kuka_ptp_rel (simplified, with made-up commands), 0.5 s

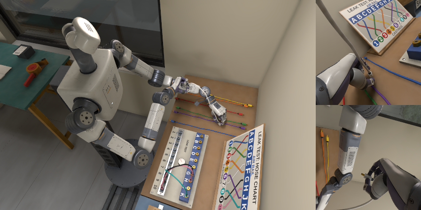R joints 39 7 -65 110 10 -43 -36, 496 197 273, 86 31 -40, -25 95 19, 1, tips 19 35 106, 18 57 108, 7 45 63, -10 43 56, -22 42 51. L joints 35 12 -18 53 70 -42 -53, 701 131 21, 22 -32 -92, -75 55 -37, 16, tips 15 -25 124, 15 -69 125, 6 -44 74, -10 -41 66, -21 -39 60. Torso joints 849. Base. Camera 539 -604 1203, -18 56 -81, 98 19 -8

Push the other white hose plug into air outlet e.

R: GRIP(0.0)
L: PTP_REL {A1 0.05, A2 -0.07, A3 -0.01, A4 -0.12, A5 0.00, A6 0.04, A7 -0.06}
L: GRIP(4.7)
L: SET_thumb({thumb_x -0.1, thumb_y -9.0, thumb_z 0.1})
L: SET_index({index_x 0.2, index_y 7.7, index_z 0.1})
